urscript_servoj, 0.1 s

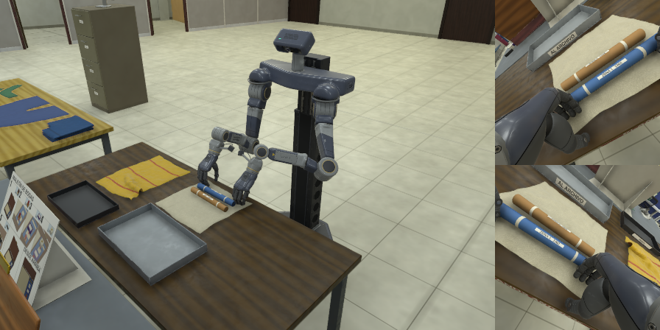R joints -9 24 -2 95 -2 -86 12, 532 -116 17, -7 7 -100, 100 0 -7, 40, tips 15 19 124, 21 74 125, 4 74 125, -13 75 122, -28 76 109. L joints 35 49 -75 93 26 -78 49, 534 100 16, -8 -7 -99, -100 0 8, 40, tips 15 -19 125, 21 -74 125, 4 -73 124, -13 -75 121, -27 -77 110. Torso joints 531. Base. Camera 1560 1158 990, -62 -62 -48, -70 71 -1
servoj([-0.1572, 0.4205, -0.0314, 1.6496, -0.0380, -1.4931, 0.2068]) # right
rq_move(149) # right
set_thumb([0.015, 0.019, 0.124]) # right
set_index([0.021, 0.074, 0.125]) # right
set_middle([0.004, 0.074, 0.125]) # right
set_ring([-0.013, 0.075, 0.122]) # right
set_little([-0.028, 0.076, 0.109]) # right
servoj([0.6056, 0.8510, -1.3139, 1.6248, 0.4593, -1.3679, 0.8563]) # left
rq_move(150) # left
set_thumb([0.015, -0.019, 0.125]) # left
set_index([0.021, -0.074, 0.125]) # left
set_middle([0.004, -0.073, 0.124]) # left
set_ring([-0.013, -0.075, 0.121]) # left
set_little([-0.027, -0.077, 0.110]) # left
set_torso([0.531])
set_base([0.000, 0.000, 0.0000])

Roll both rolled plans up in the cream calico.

servoj([-0.0995, 0.4213, -0.1048, 1.6420, -0.0140, -1.4966, 0.2304]) # right
rq_move(147) # right
set_middle([0.004, 0.075, 0.126]) # right
set_little([-0.028, 0.077, 0.109]) # right
servoj([0.6026, 0.8498, -1.3141, 1.6183, 0.4656, -1.3680, 0.8544]) # left
rq_move(148) # left
set_index([0.021, -0.075, 0.125]) # left
set_middle([0.005, -0.074, 0.125]) # left
